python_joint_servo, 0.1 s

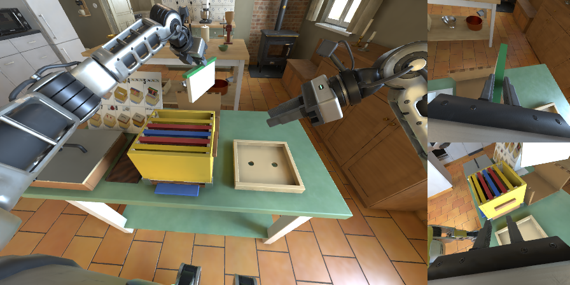R joints 52 41 -31 112 -85 82 -24, 435 -90 300, 13 75 -64, 99 -17 0, 32. L joints 84 25 -61 62 -121 62 16, 719 157 332, 73 -23 -64, -30 -95 0, 19. Torso joints 440. Base. Head 9 46. Camera 120 13 514, 69 11 -72, 15 -99 0
right.servo_j([0.906, 0.720, -0.537, 1.951, -1.490, 1.440, -0.421])
right.gripper.move(0.032)
left.servo_j([1.458, 0.441, -1.059, 1.086, -2.118, 1.075, 0.275])
left.gripper.move(0.019)
torso.move(0.440)
base.move(0.000, 0.000, 0.000)
head.move(0.156, 0.802)

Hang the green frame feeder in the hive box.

right.servo_j([0.907, 0.720, -0.537, 1.952, -1.491, 1.440, -0.420])
left.servo_j([1.435, 0.521, -1.003, 1.142, -1.940, 1.097, 0.045])
left.gripper.move(0.000)
head.move(0.153, 0.802)
